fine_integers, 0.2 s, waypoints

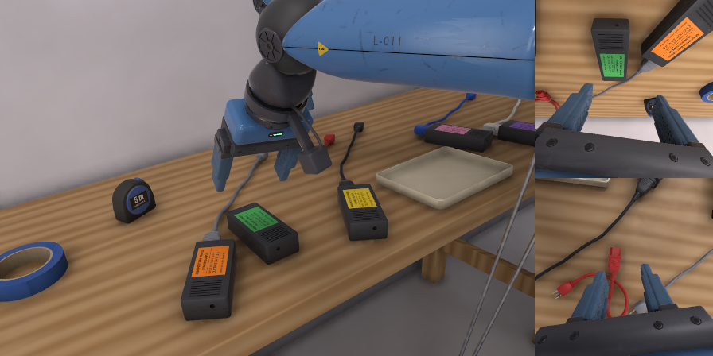R 343 -482 128, -17 30 -94, 67 74 11, 46. L 428 -151 132, 30 -46 -84, 91 41 10, 82. Base. Camera 379 373 363, 5 -91 -42, -100 -1 -9
34329,-48154,12804,-10000,-26709,-3211,4590,42772,-15125,13192,14382,21549,-2990,8200,0,0,0

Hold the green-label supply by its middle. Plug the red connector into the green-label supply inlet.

33898,-49252,12061,-12754,-25025,-2729,4590,42243,-17075,12437,12741,22298,-3728,8200,-12,-8,0
